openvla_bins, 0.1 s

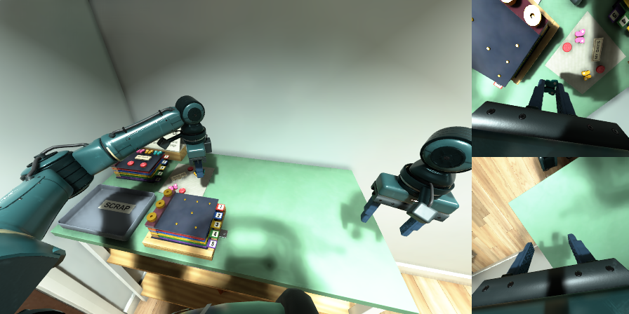R 345 152 412, 0 79 61, -90 -27 35, 68. L -119 45 583, 0 80 60, -25 -59 77, 23. Base. Camera 1310, 0 -79 -61

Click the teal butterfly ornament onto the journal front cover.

128 128 128 128 128 128 157 137 137 115 128 142 138 24 128 128 128
